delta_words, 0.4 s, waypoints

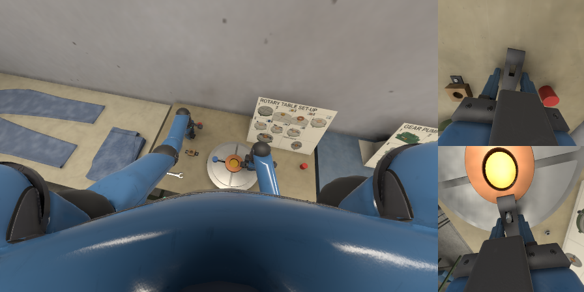R 176 787 246, 0 100 0, 23 0 97, 32. L -197 876 495, 0 100 0, 39 0 92, 46. Base. Camera 890, 0 91 42, 100 0 0

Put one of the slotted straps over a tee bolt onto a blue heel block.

R right 0 tipnear 1 open 13 L down 1 tipaway 0 close 40 B500500500
